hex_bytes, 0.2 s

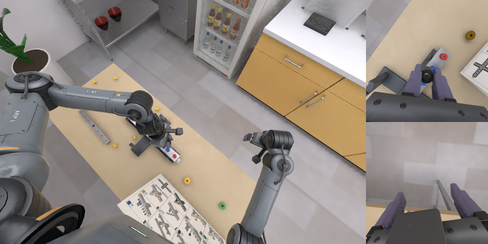R 351 723 172, 9 98 19, 90 0 -44, 94. L -66 690 168, 25 97 -6, -24 0 -97, 24. Base. Head 26 69. Camera 1687, 0 93 36, 100 0 0

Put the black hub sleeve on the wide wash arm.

8008008008008008000005F17366B57BE803914FFF800800800800800
